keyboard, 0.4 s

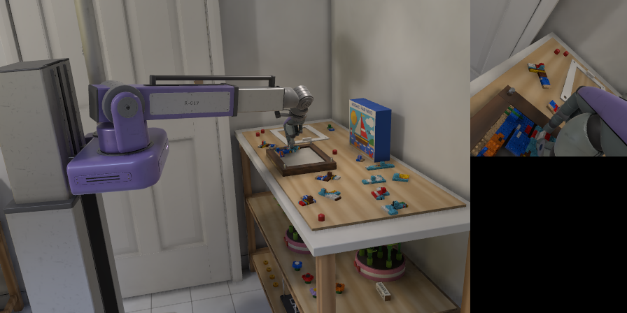R 176 526 1622, 1 100 -3, -17 3 99, 0, tips 16 41 122, 15 65 122, 6 34 81, -8 30 71, -17 31 63. Base. Camera 582, -3 33 95, 100 8 0

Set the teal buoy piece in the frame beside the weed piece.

> a4 f5 w2
